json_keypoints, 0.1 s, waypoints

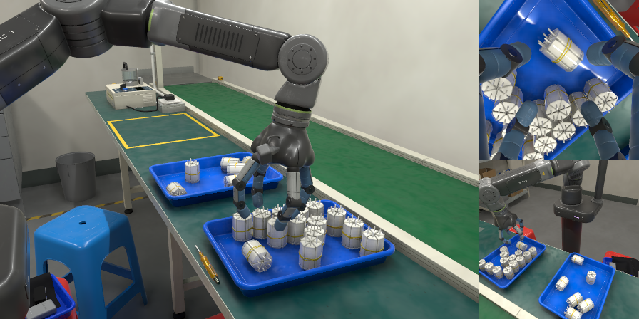R 519 -78 108, -21 2 -98, 9 100 0, 69, tips 0 -43 147, 42 0 147, 0 42 147, -42 0 147. Camera 208 -613 427, 41 85 -35, 90 -43 0
{"arm": {"points": [544.2, -79.8, 225.3, 515.4, -122.2, 107.9, 523.3, -33.1, 107.8], "thumb": [0.0, -43.1, 146.8], "index": [42.4, 0.0, 146.6], "middle": [0.0, 42.4, 146.6], "ring": [-42.4, 0.0, 146.6]}}

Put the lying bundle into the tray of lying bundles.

{"arm": {"points": [543.6, -79.2, 223.2, 515.0, -122.1, 105.9, 523.0, -32.6, 105.6], "thumb": [0.0, -42.9, 146.8], "index": [42.2, 0.0, 146.7], "middle": [0.0, 42.2, 146.7], "ring": [-42.2, 0.0, 146.7]}}
